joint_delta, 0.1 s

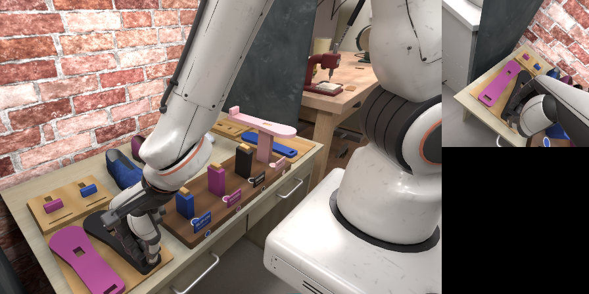R joints -47 17 138 -92 22 118, 397 286 42, -12 -1 -99, 99 9 -12, 9, tips 21 50 176, 34 80 177, 8 80 177, -14 58 81, -31 59 73. Torso joints 508. Base. Camera 28 453 495, 60 -64 -48, -73 -68 0

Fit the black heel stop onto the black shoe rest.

R487510516391522610491t503527490i498488495m500488495r500501499l501500500 B500500500
